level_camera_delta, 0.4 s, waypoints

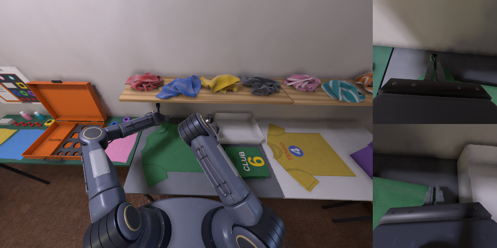R 147 713 602, -1 71 71, 99 -9 11, 4. L -173 680 671, 2 70 72, 100 0 -2, 5. Base. Head 0 48. Camera 774, 0 74 67, 100 0 0

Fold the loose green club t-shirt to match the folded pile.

R499523523485516510502 L499543532483500500502 B500500500 E501500
